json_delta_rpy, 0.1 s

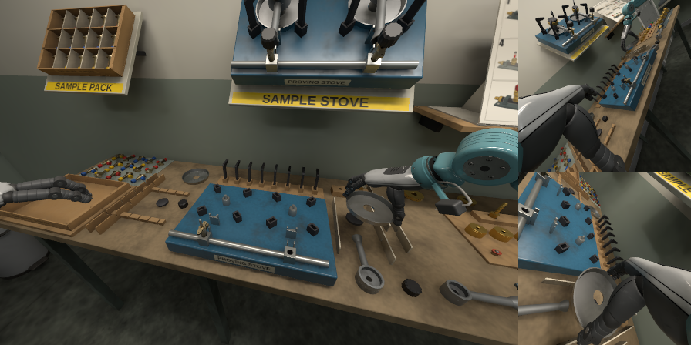R 540 -285 125, 10 -8 -99, 80 60 4, 96, tips 15 -15 121, 22 110 122, 4 108 124. L 410 384 186, 18 -19 -96, -65 72 -26, 96, tips 16 36 106, 21 -130 107, 4 -130 108. Base. Head 0 33. Camera 213 0 436, 84 0 -54, 0 -100 0

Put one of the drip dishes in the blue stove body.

{"right": {"position": {"x": 4.4, "y": 22.3, "z": -1.1}, "rotation": {"roll": 0.4, "pitch": -0.1, "yaw": 3.5}, "grip": 0.98, "thumb": {"thumb_x": -1.2, "thumb_y": -2.4, "thumb_z": 0.0}, "index": {"index_x": -1.3, "index_y": -0.6, "index_z": 0.0}}}
